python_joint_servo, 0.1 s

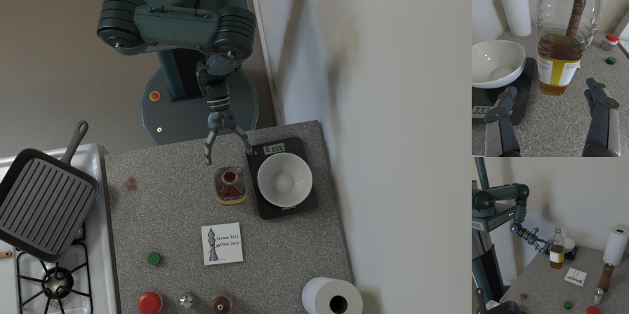R joints 44 -117 81 122 62 -73 105, 416 82 112, 89 3 -45, 10 -99 12, 100, tips 0 -57 123, 10 58 124, -10 58 124. Torso joints 924. Camera 698 63 1376, -21 3 -98, 17 99 -1
arm.servo_j([0.774, -2.047, 1.410, 2.136, 1.084, -1.269, 1.831])
arm.gripper.move(0.100)
arm.move_thumb(0.000, -0.057, 0.123)
arm.move_index(0.010, 0.058, 0.124)
arm.move_middle(-0.010, 0.058, 0.124)
torso.move(0.924)

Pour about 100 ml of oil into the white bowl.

arm.servo_j([0.821, -2.132, 1.481, 2.096, 1.176, -1.421, 1.947])
arm.gripper.move(0.093)
arm.move_thumb(0.000, -0.051, 0.124)
arm.move_index(0.010, 0.053, 0.125)
arm.move_middle(-0.010, 0.053, 0.125)
